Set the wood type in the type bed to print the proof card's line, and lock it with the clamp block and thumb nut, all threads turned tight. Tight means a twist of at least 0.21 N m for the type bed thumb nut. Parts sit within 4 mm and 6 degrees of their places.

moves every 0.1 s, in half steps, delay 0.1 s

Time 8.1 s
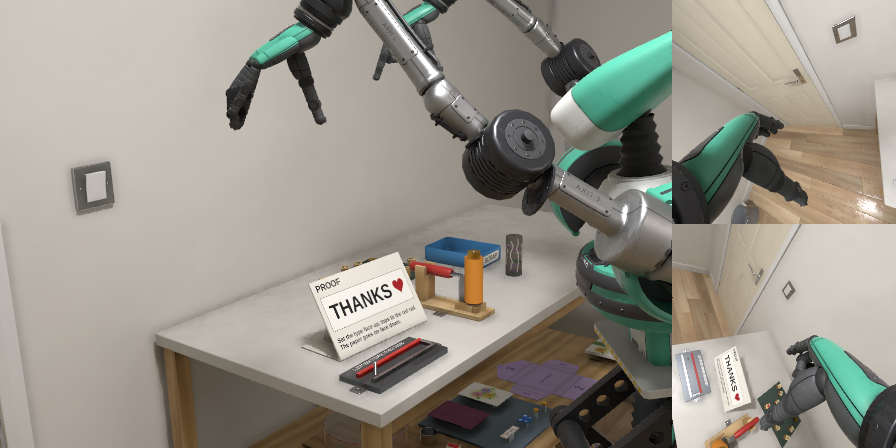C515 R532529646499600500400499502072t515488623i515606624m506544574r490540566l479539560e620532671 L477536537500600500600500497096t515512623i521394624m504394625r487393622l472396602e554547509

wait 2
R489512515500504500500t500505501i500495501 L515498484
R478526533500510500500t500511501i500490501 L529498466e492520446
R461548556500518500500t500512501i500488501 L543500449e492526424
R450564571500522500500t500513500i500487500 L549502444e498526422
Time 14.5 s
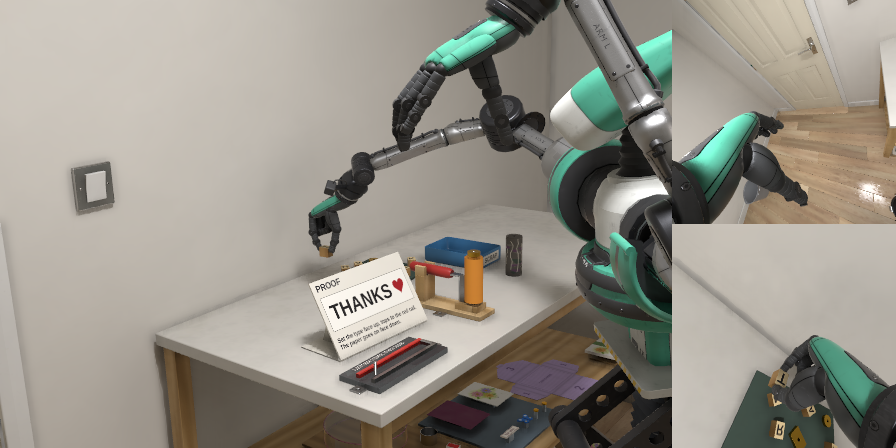C515 R488631708499600501417499556011t515529624i515565625m506545563r490541557l478541551e590560682 L532536478500600500600500497096t515512623i521394624m504394625r487393622l472396602e592557446

R539420417499424498500
R541434411499418498500
R544448405497414500500
R546458404497412500500
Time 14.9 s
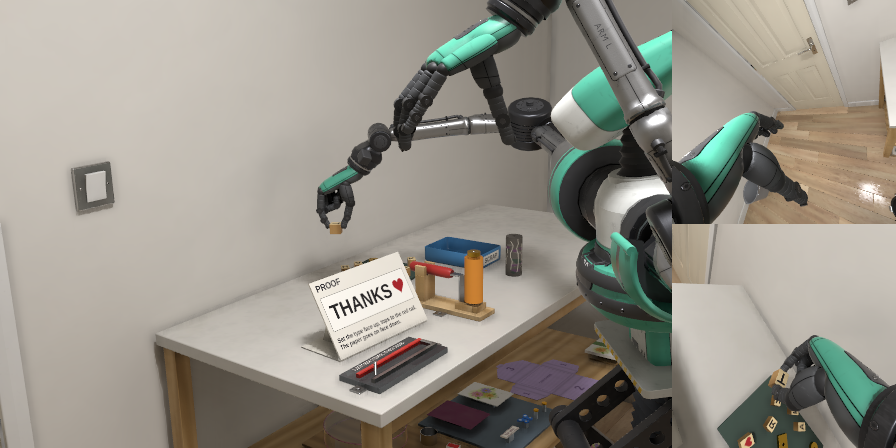C515 R495614693500600501401499511011t515529624i515565625m506545563r490542556l478542551e604563688 L533536478500600500600500497096t515512623i521394624m504394625r487393622l472396602e592557446

R547466402499410498500
R547474402499410498500
R549484401499410498500
R549490401496408498500
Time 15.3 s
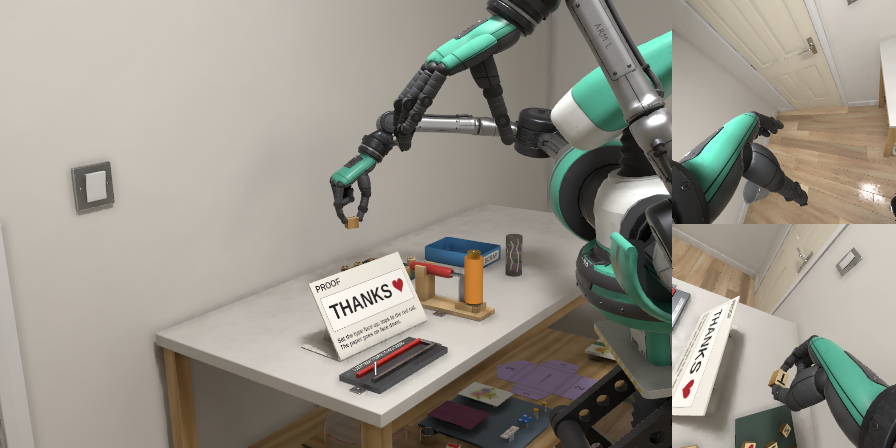C515 R504607674499600501412500453011t515529624i515565625m506545563r490542556l478542551e608568690 L533536478500600500600500497096t515512623i521394624m504394625r487393622l472396602e592557446

R546496401497408497500
R546504401497408497500
R546512401499410498500
R549518401499410498500
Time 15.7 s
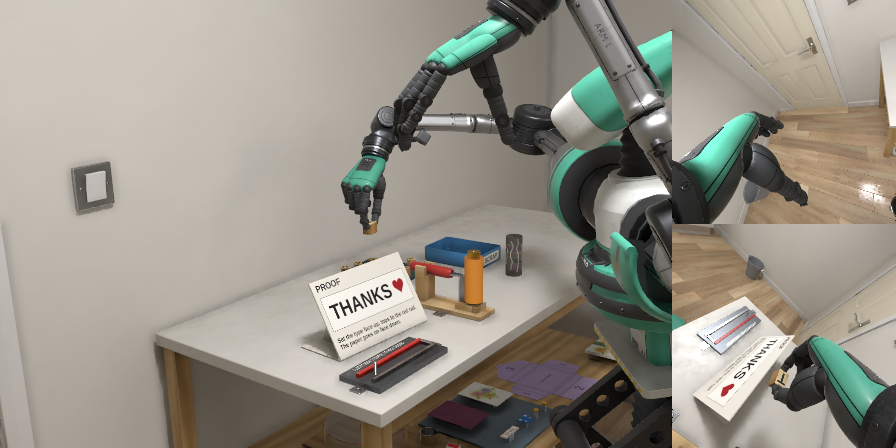C515 R514606655500600501455500410011t515529624i515565625m506545563r490542556l478542551e604565689 L533536478500600500600500497096t515512623i521394624m504394625r487393622l472396602e592557446

R547526402499410498500
R546534404497412497500
R544546405497414497500
R543558409499416498500
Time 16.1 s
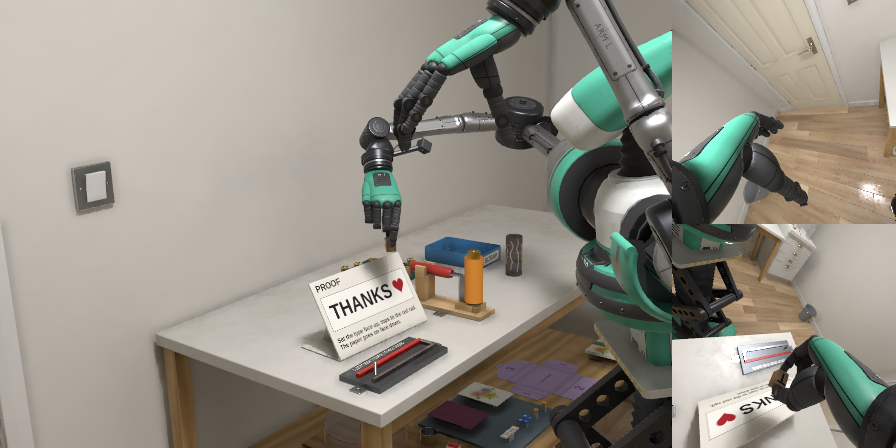C515 R523611636500600501515501401011t515529624i515565625m506545563r490542556l478542551e595560684 L533536478500600500600500497096t515512623i521394624m504394625r487393622l472396602e592557446

R539574415499422498500
R537584424499432498500
R529592442499448498500
R519588462497464500500
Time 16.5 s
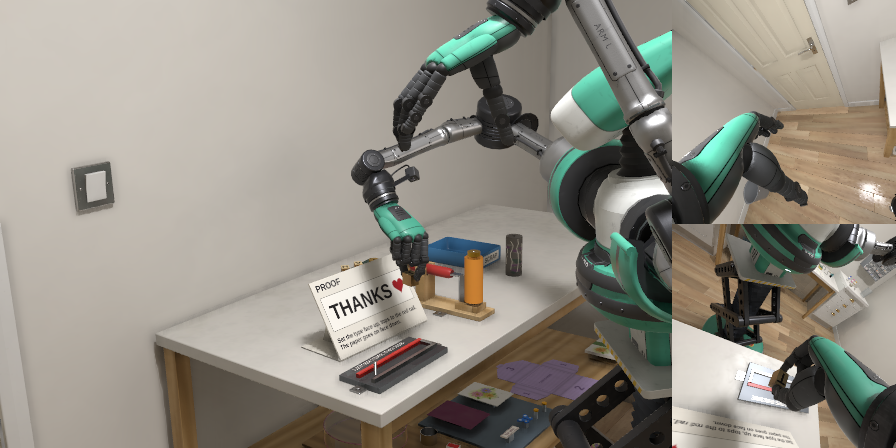C515 R532625619500600501564500423011t515529624i515565625m506545563r490542556l478542551e582559677 L533536478500600500600500497096t515512623i521394624m504394625r487393622l472396602e592557446

R510574481497480500500
R503556492
R502532499
hold
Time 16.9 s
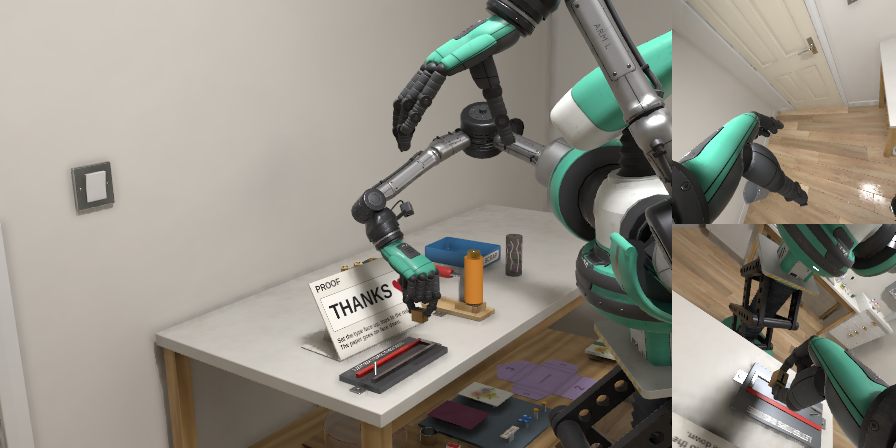C515 R534640613501600500576499435011t515529624i515565625m506545563r490542556l478542551e574563672 L533536478500600500600500497096t515512623i521394624m504394625r487393622l472396602e592557446

hold
hold
hold
R501508502
R502518506500500503500
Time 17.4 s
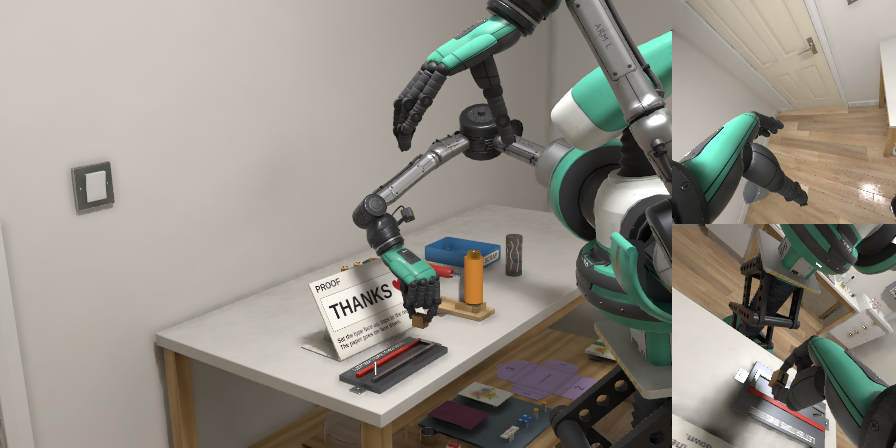C515 R535642613500600500576499435011t515529624i515565625m506545563r490542556l478542551e574563672 L533536478500600500600500497096t515512623i521394624m504394625r487393622l472396602e592557446

R504526507
R502526506
R501528504
R501526504
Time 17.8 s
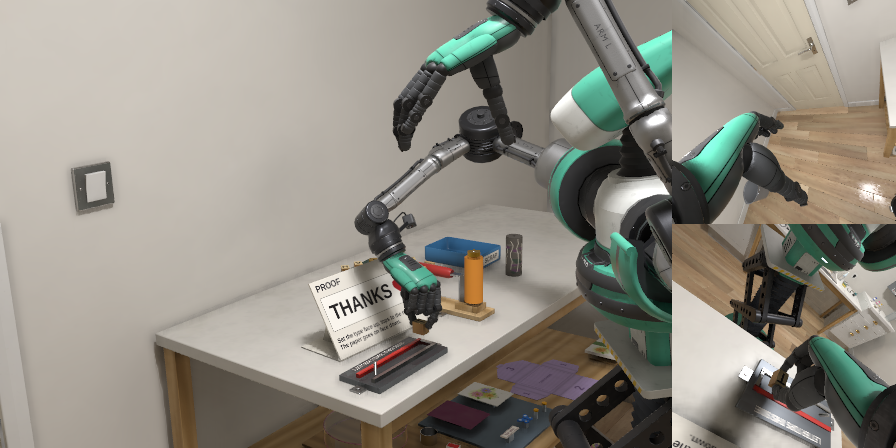C515 R535646614499600499576500435011t515529624i515565625m506545563r490542556l478542551e574565673 L533536478500600500600500497096t515512623i521394624m504394625r487393622l472396602e592557446

R503524503
R504518505
R505512506
R507508508
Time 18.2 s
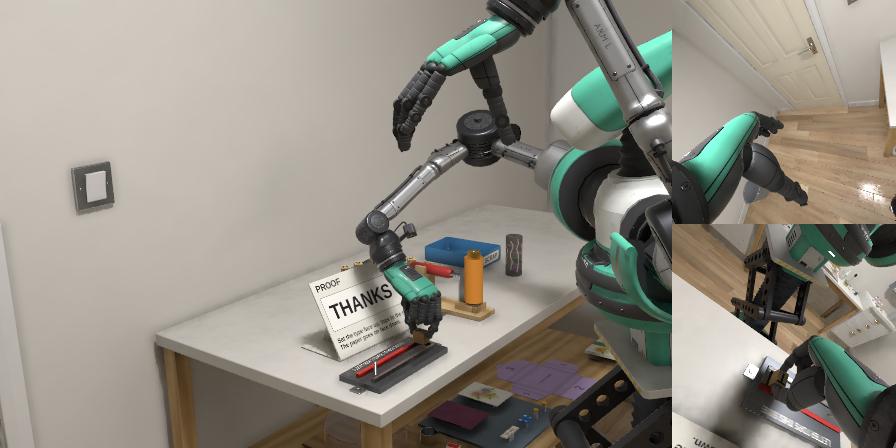C515 R535651615499600500576500435011t515529624i515565625m506545563r490542556l478542551e574567673 L533536478500600500600500497096t515512623i521394624m504394625r487393622l472396602e592557446

hold
R504504502
hold
hold
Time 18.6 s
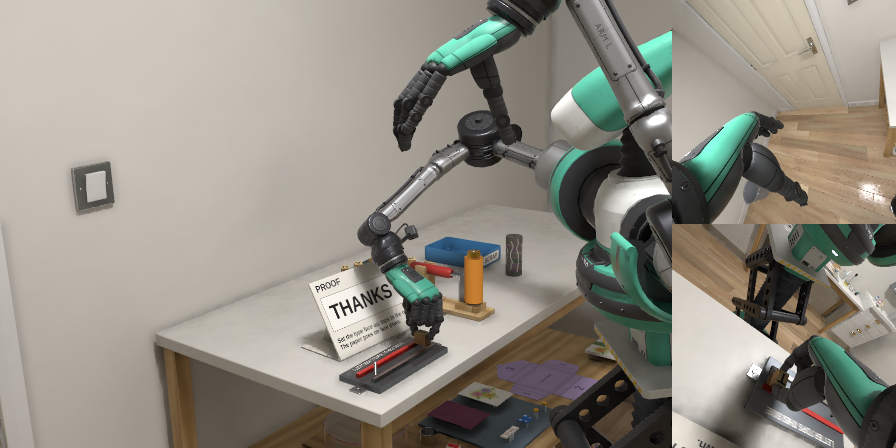C515 R536652616499600499576500435011t515529624i515565625m506545563r490542556l478542551e574567674 L533536478500600500600500497096t515512623i521394624m504394625r487393622l472396602e592557446

R501504502
hold
hold
Rt501508498i501492498
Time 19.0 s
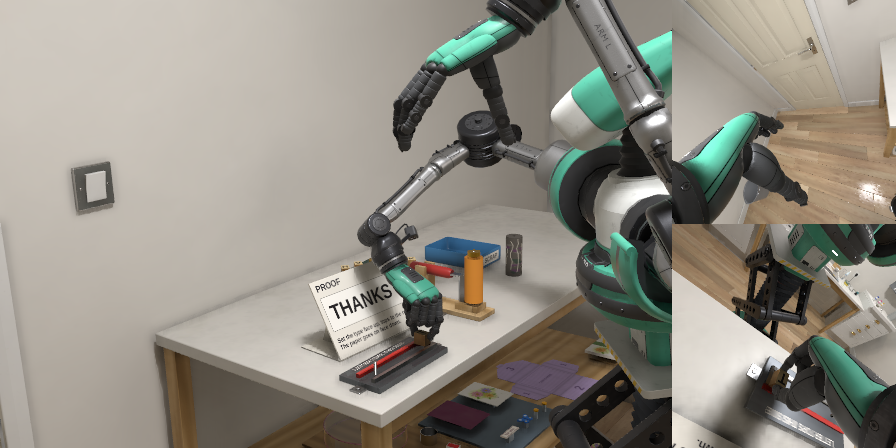C515 R536652616499600499576500435011t515529624i515565625m506545563r490542556l478542551e574567674 L533536478500600500600500497096t515512623i521394624m504394625r487393622l472396602e592557446

Rt500501500i500499500
Rt500499500i500501500
Rt500498500i500502500
Rt500498500i500502500
Rt500498500i500502500
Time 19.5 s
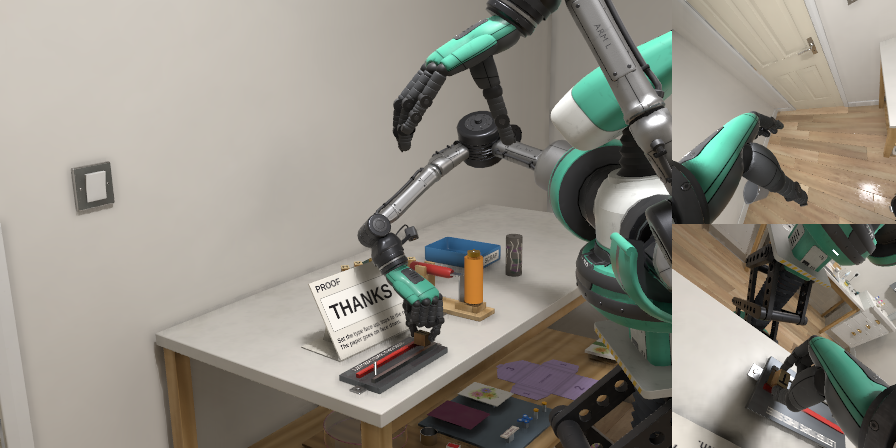C515 R536653616499600499576500435014t515527624i515567625m506545563r490542556l478542551e574567674 L533536478500600500600500497096t515512623i521394624m504394625r487393622l472396602e592557446

Rt500491500i500508500m500499504r500500503l500499503
Rt500488500i500512500m500499506r500499504
Rt500489500m500500506r500498508l501498506
Rm500500506l501499503
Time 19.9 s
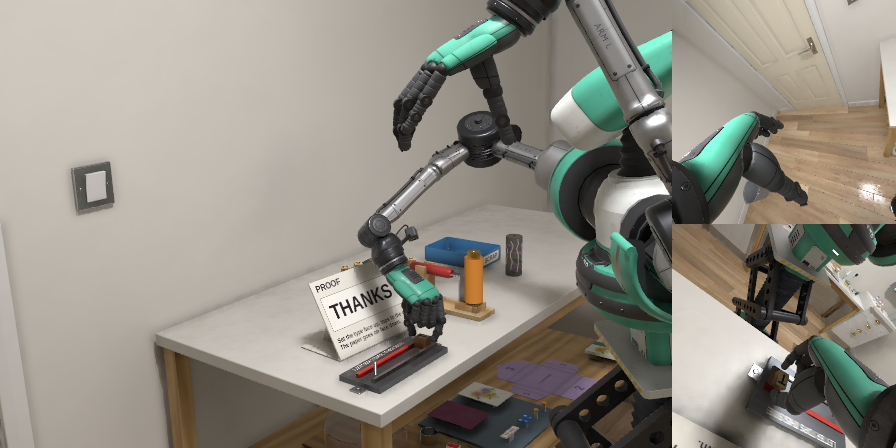C515 R536653616499600499576500435025t515520624i515574625m506544566r490542558l478541553e574567674 L533536478500600500600500497096t515512623i521394624m504394625r487393622l472396602e592557446

Rm500500506l500500503
Rr500500502l500500502
Rr500500502
hold
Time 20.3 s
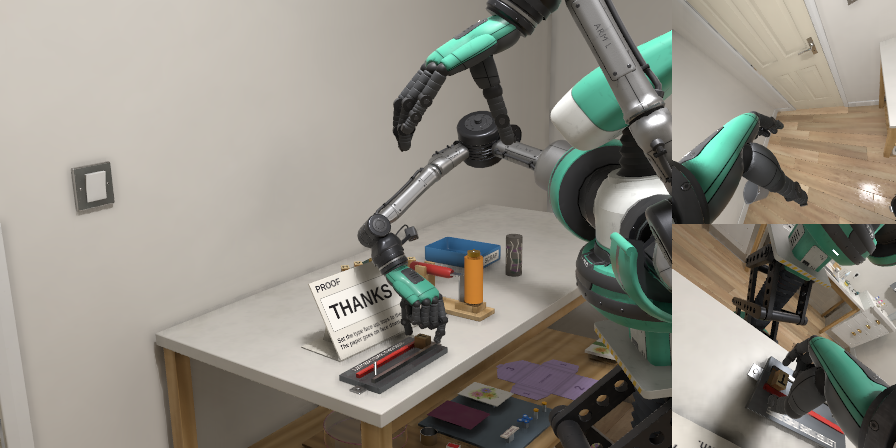C515 R536653616499600499576500435034t514513624i515580625m506544574r490540565l478540557e574567674 L533536478500600500600500497096t515512623i521394624m504394625r487393622l472396602e592557446

R501490502l500500501
R501472502
R500446503
R501424507
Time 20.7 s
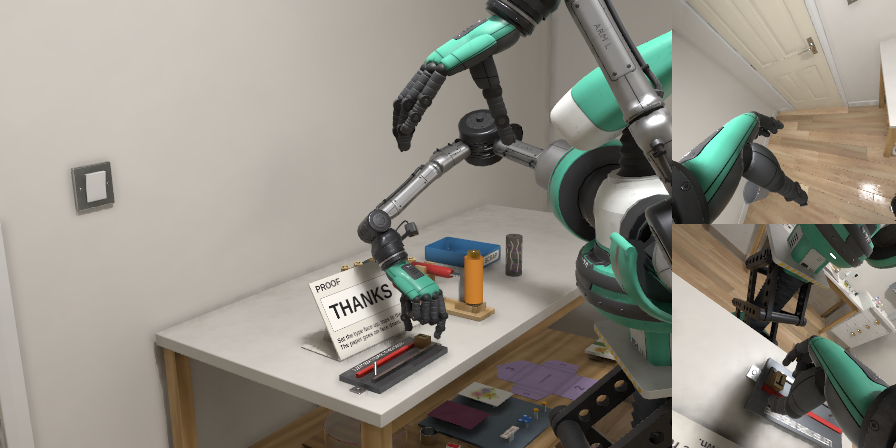C515 R536649616499600499576500435034t514513624i515580625m506544574r490540566l478540559e575567674 L533536478500600500600500497096t515512623i521394624m504394625r487393622l472396602e592557446

R500404521500504500500l501499501
R499390544500508500500
R497390569502518499500
R493402592502528499500
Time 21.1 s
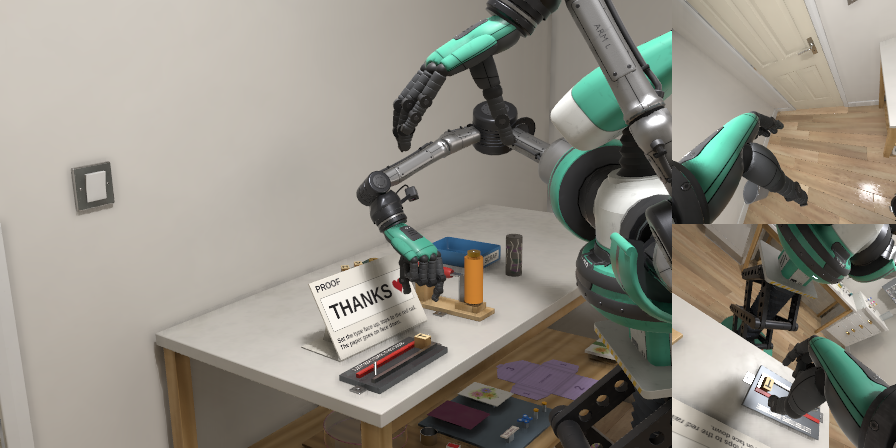C515 R536633620499600499574501433034t514513624i515580625m506544574r490540566l479539559e582562678 L533536478500600500600500497096t515512623i521394624m504394625r487393622l472396602e592557446

R489422606502542499500
R483438614500554497500
R480454616500564497500
R477468616502574499500
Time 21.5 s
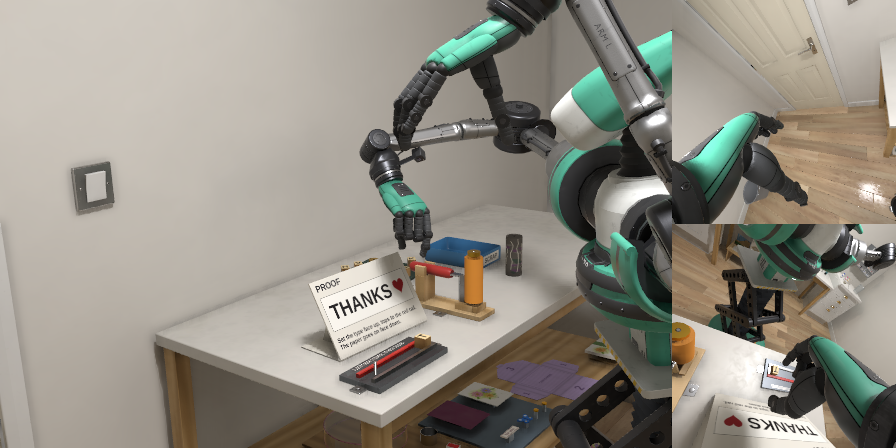C515 R533614643499600499550500413034t514513624i515580625m506544574r490540566l479539560e595563685 L533536478500600500600500497096t515512623i521394624m504394625r487393622l472396602e592557446

R474480613502580499500
R472488607502586499500
R471494603502590499500
R468498600503594500500
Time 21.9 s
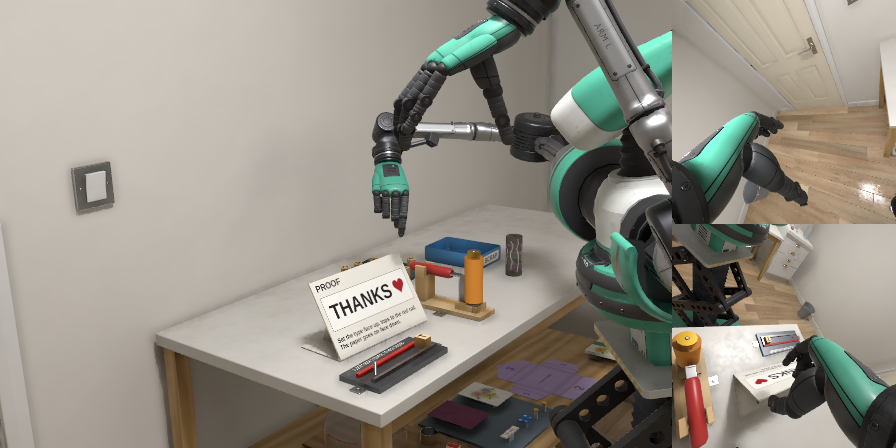C515 R528611662500600499504499400034t514513624i515580625m506544574r490540566l479539560e606570690 L533536478500600500600500497096t515512623i521394624m504394625r487393622l472396602e592557446

R468504597503596500500
R468508594502596499500
R467512590500598500500
R466514589503600500500
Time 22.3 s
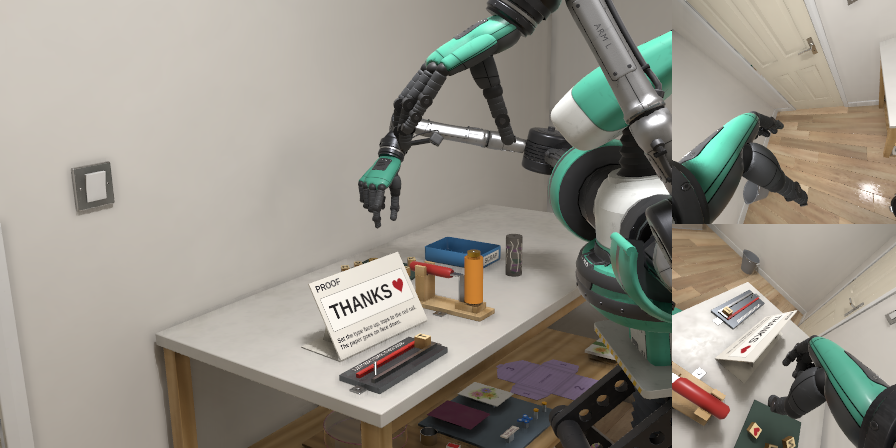C515 R521611684501600499437500422034t514513624i515580625m506544574r490540566l479539560e614578693 L533536478500600500600500497096t515512623i521394624m504394625r487393622l472396602e592557446

R465518584503602500500
R464520583503602500500
R465522581504602502500
R465526579504602502500
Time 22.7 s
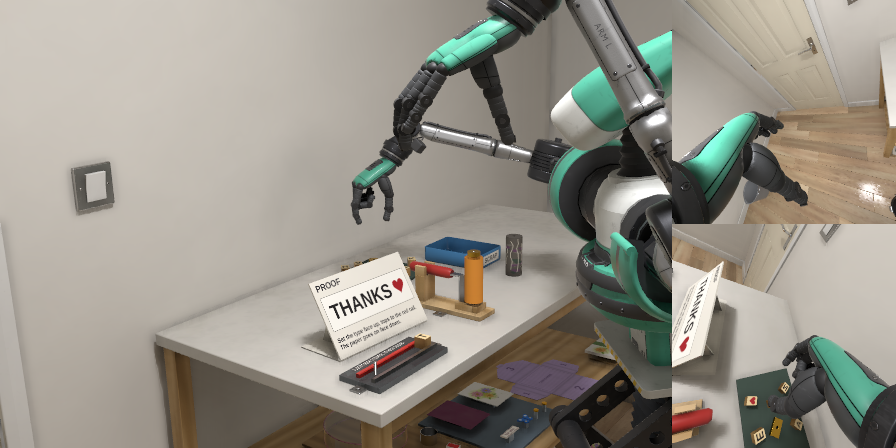C515 R514615700501600499402501480034t514513624i515580625m506544574r490540566l479539560e617585693 L533536478500600500600500497096t515512623i521394624m504394625r487393622l472396602e592557446

R464530577504602502500
R465534576503602500500
R464540574503602500500e451442493
R466546573504602502500e426434483
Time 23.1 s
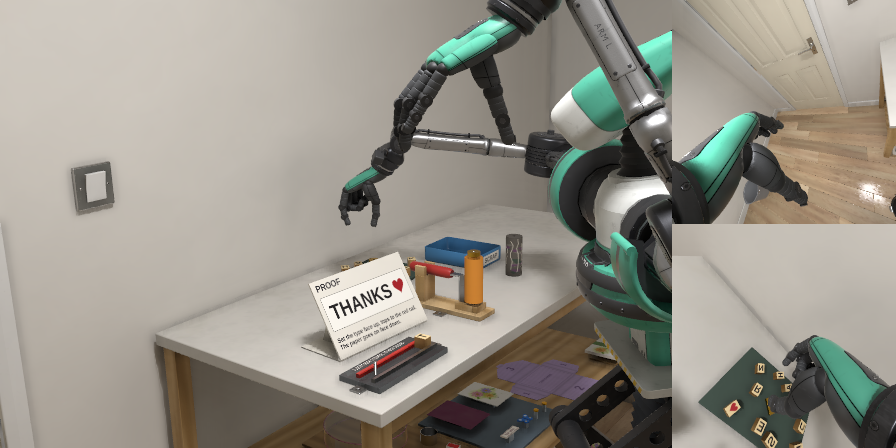C515 R508621715501600499412501548034t514513624i515580625m506544574r490540566l479539560e614581693 L533536478500600500600500497096t515512623i521394624m504394625r487393622l472396602e592557446

R464554569504600502500e407436470
R467560569504596502500e381452458
R471572558503586500500
R476578545504568499500
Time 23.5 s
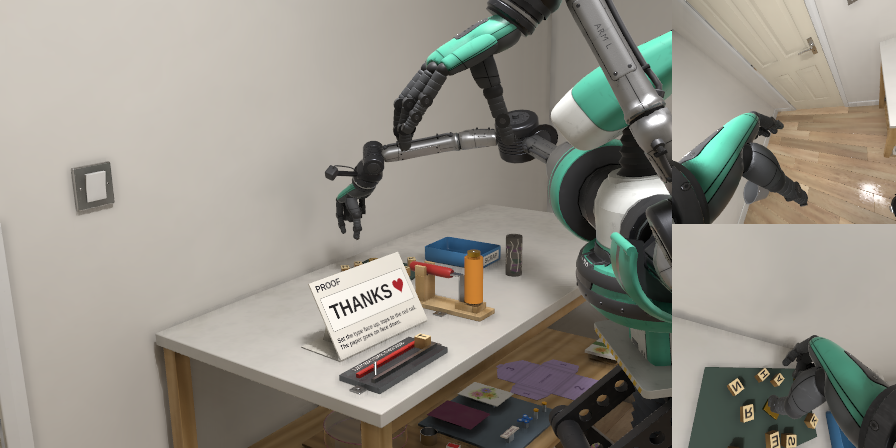C515 R502630727500600499454501589034t514513624i515580625m506544574r490540566l479539560e597569687 L533536478500600500600500497096t515512623i521394624m504394625r487393622l472396602e592557446

R483574529503546500500
R489566515503526500500
R495546507503512500500
hold
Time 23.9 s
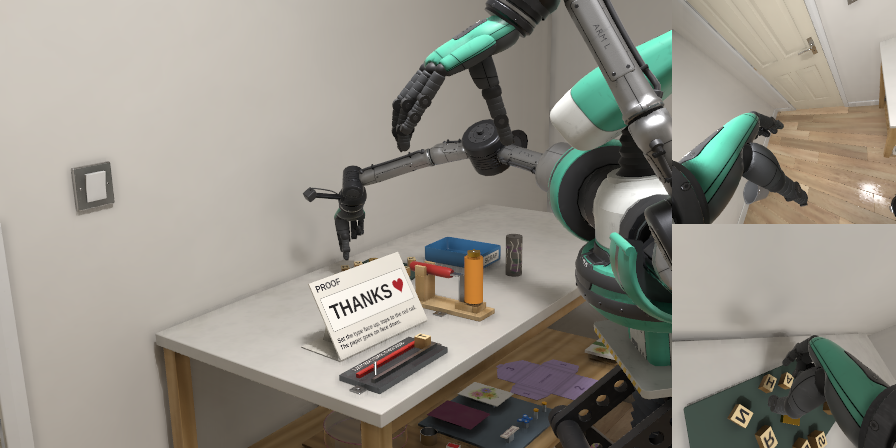C515 R498646734500600499488501599034t514513624i515580625m506544574r490540566l479539560e579573679 L532536478500600500600500497096t515512623i521394624m504394625r487393622l472396602e592557446

R500504500
hold
hold
hold
R500512500t500505500i500495500
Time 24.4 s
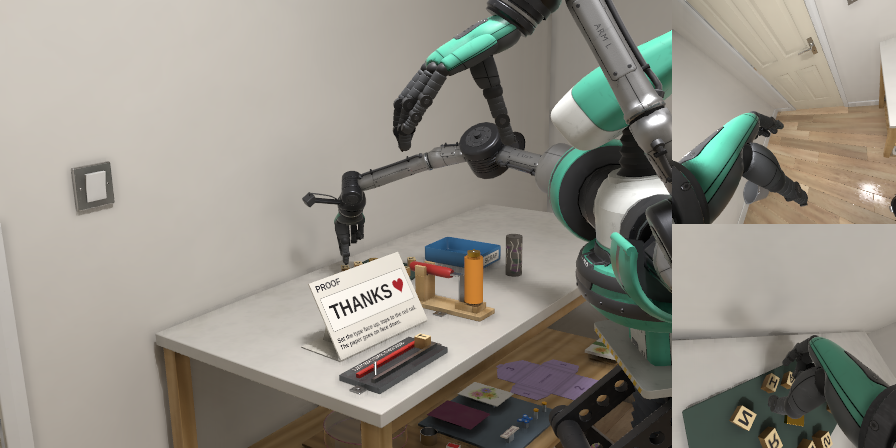C515 R498647734500600500489500599034t514513624i515580625m506544574r490540566l479539560e578574678 L533536478500600500600500497096t515512623i521394624m504394625r487393622l472396602e592557446

R502524499498500501500e493502495
R502530499t500505500i500495500e491502492
R500526500t500504500i500496500e492502491
R500520500t500504500i500496500
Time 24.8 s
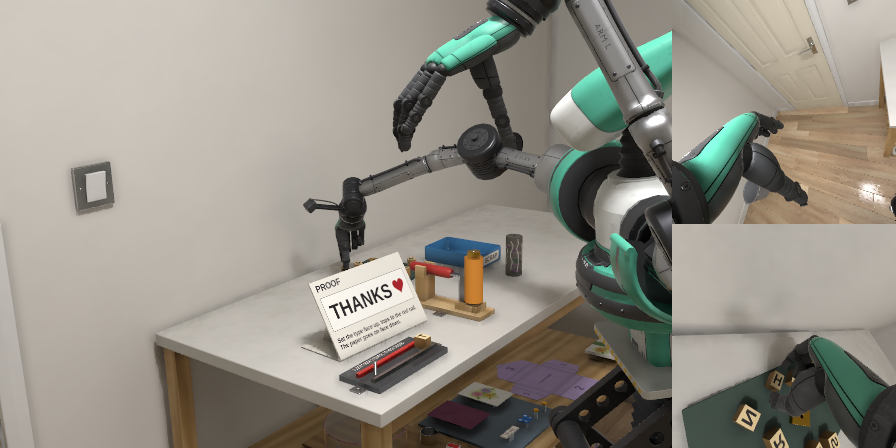C515 R498651734499600500489500599027t515518624i515575625m506544574r490540566l479539560e576575677 L533536478500600500600500497096t515512623i521394624m504394625r487393622l472396602e592557446

R500514500t500504500i500496500
Rt500504500i500496500
Rt500504500i500496500
Rt500504500i500496500
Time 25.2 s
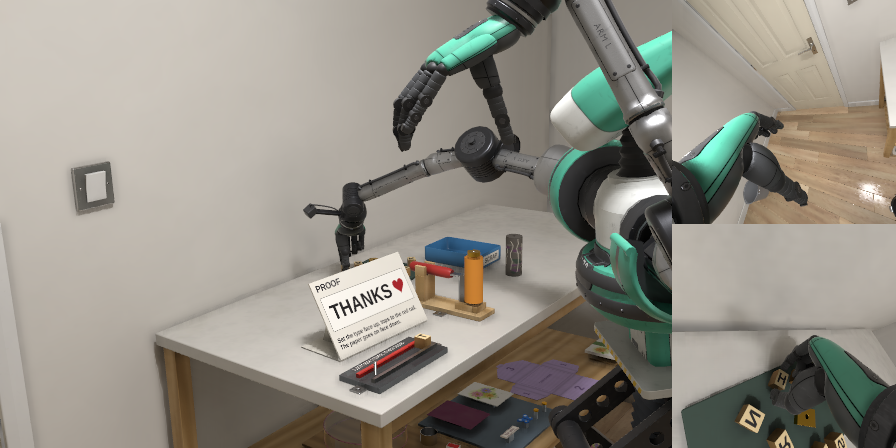C515 R498654734499600500489500599019t515523624i515570625m506544574r490540566l479539560e575576677 L533536478500600500600500497096t515512623i521394624m504394625r487393622l472396602e592557446

Rt500504500i500496500
Rt500504500i500496500
Rt500504500i500496500
R502496499t500501500i500496500
R502490499t501505499i501495499r500500499
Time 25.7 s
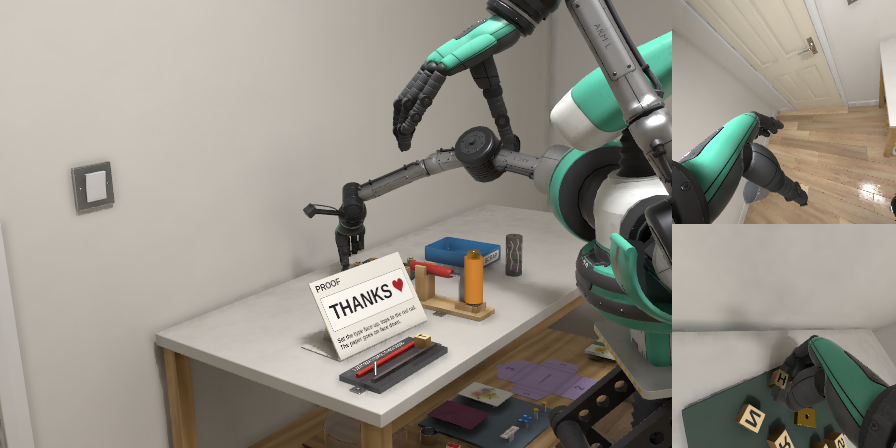C515 R498654734499600500489500599013t515527625i515566626m506544574r490540566l479539560e575576677 L533536478500600500600500497096t515512623i521394624m504394625r487393622l472396602e592557446

R501472502t501512497i502489497m500500497r500500497l500500498
R501458502t502518495i503484495l501500497
R500456500i502485495m500500497r500500497
R502468499t502517495i502483494m500500497r500500497l501501497
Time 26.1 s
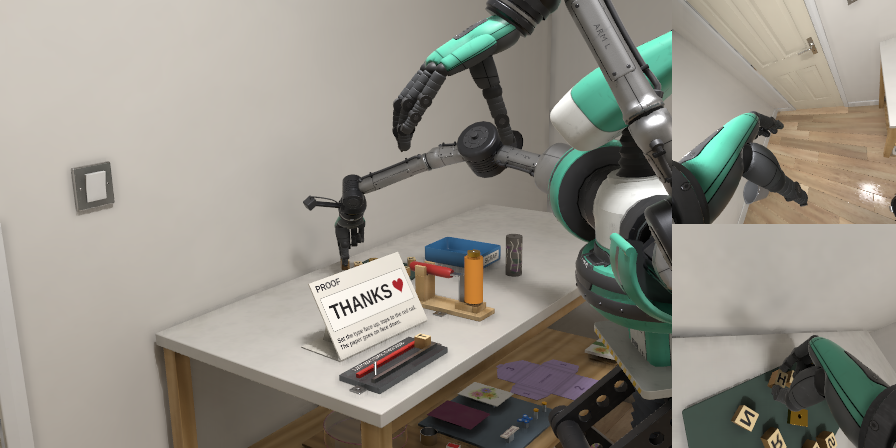C515 R498648734499600500489500599011t515529624i516564625m506544571r490540564l479539557e576574677 L533536478500600500600500497096t515512623i521394624m504394625r487393622l472396602e592557446

R500484500t501517495m500500497r500500497
R500494500m500500497r500500497l500500498
Ri502484495m500500497r500500497l500500498
hold
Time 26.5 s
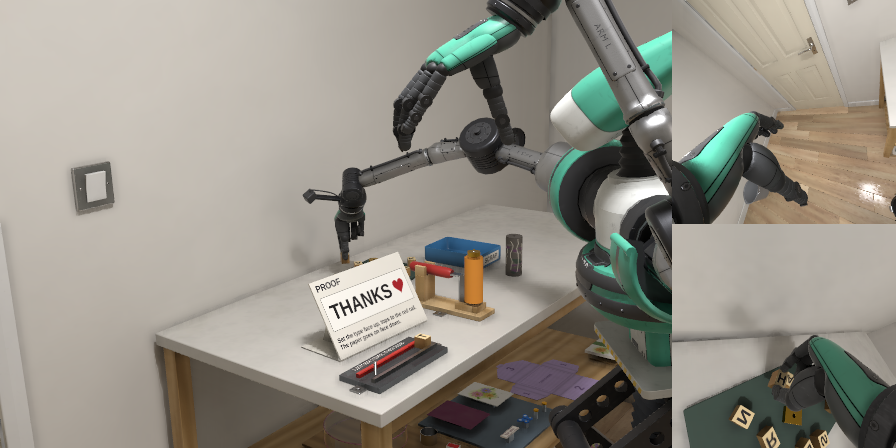C515 R498646734499600500489500599011t515529624i516564625m507544568r490540560l479540555e577572678 L533536478500600500600500497096t515512623i521394624m504394625r487393622l472396602e592557446

Rt502517495m500500497r500501498l500501498
hold
Rm500500497r500501498l500501498
hold
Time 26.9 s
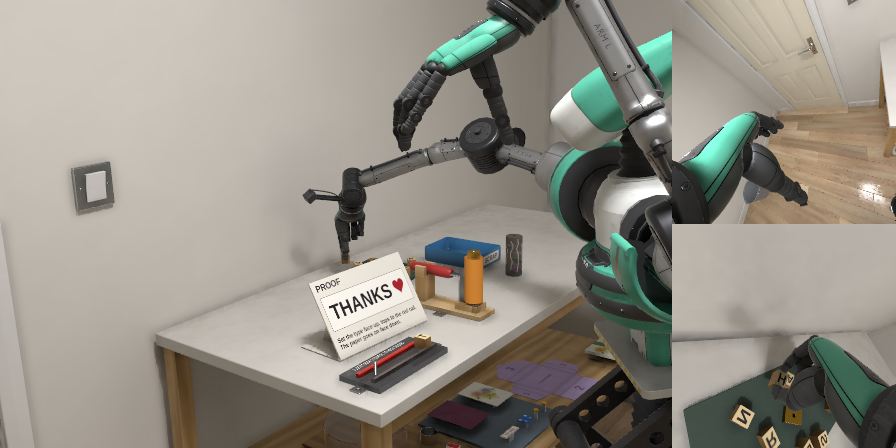C515 R498645734499600500489500599011t515529624i515564625m507544564r490540558l479541552e577572678 L533536478500600500600500497096t515512623i521394624m504394625r487393622l472396602e592557446

hold
R500474497m500501499r499502499l500501499
R502444490500498500500
R507412472500494500500
R514398453500492500500
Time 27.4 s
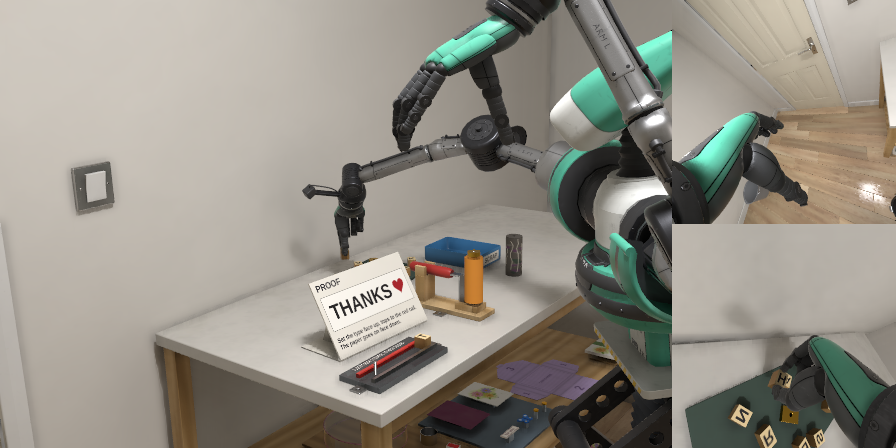C515 R498641733499600500489500599011t515529624i515564625m507545562r490542556l478542551e579569678 L532536478500600500600500497096t515512623i521394624m504394625r487393622l472396602e592557446

R520394426500488500500
R526404405500484500500
R530420386500480500500
R532436376499478498500
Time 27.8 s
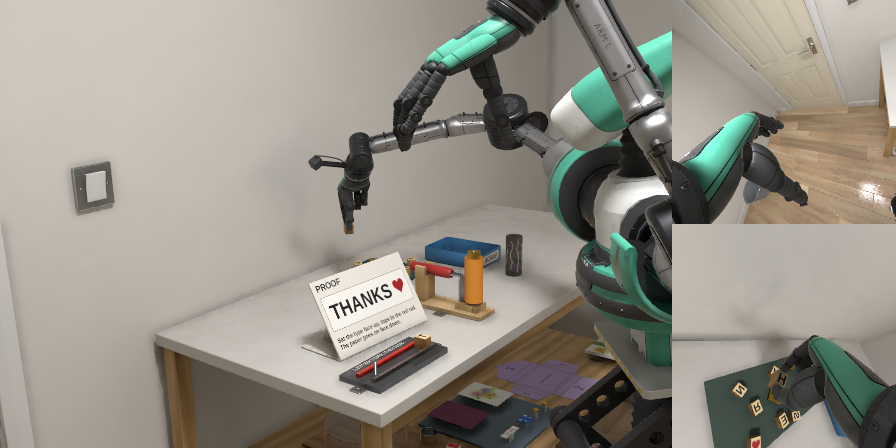C515 R502621720499600500481499598011t515529624i515564625m507545562r490542556l478542551e592559682 L533536478500600500600500497096t515512623i521394624m504394625r487393622l472396602e592557446

R532452370499476498500
R533462367499476498500
R536472365499476498500
R536480362499476498500
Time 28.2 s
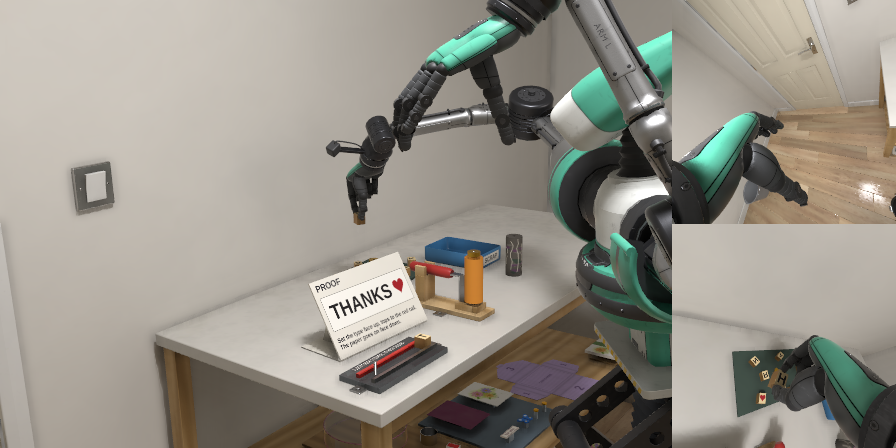C515 R508610695498600501466499594011t515529624i515564625m507545562r490542556l478542551e603556685 L533536478500600500600500497096t515512623i521394624m504394625r487393622l472396602e592557446

R537492361499476498500
R534500360499476498500
R534508360499476498500
R536516362499476498500
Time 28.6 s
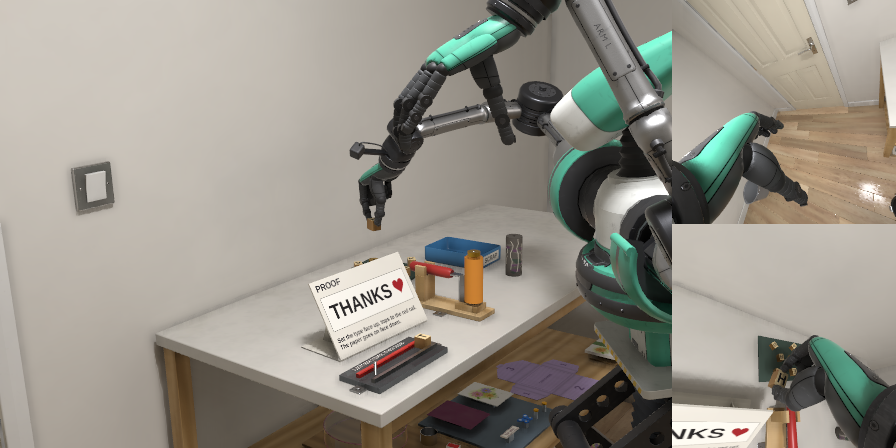C515 R516608668498600501451498587011t515529624i515564625m507545562r490542556l478542551e606553684 L533536478500600500600500497096t515512623i521394624m504394625r487393622l472396602e592557446

R537528363499476498500
R534536366499476498500
R532548370499478498500
R531562374499478498500
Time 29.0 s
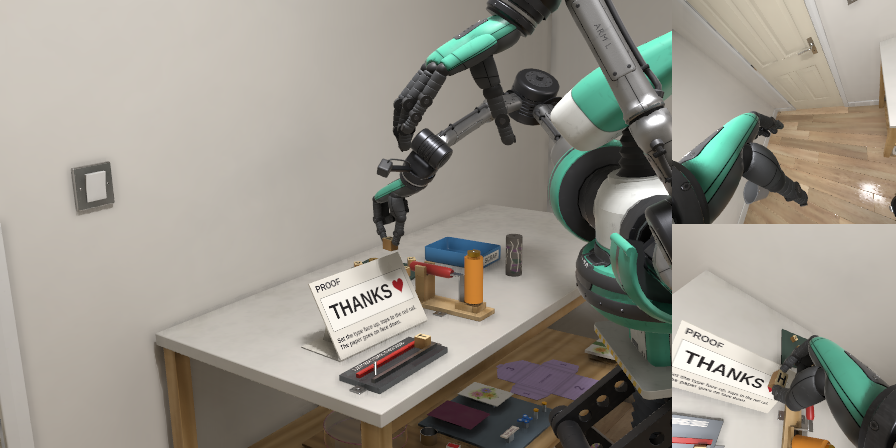C515 R523612641498600501437498578011t515529624i515564625m507545562r490542556l478542551e601546679 L533536478500600500600500497096t515512623i521394624m504394625r487393622l472396602e592557446

R529580384497480500500e421486450
R525592398497482500500e405526464
R520598423497486500500e405564483
R513598448497490500500e417570485
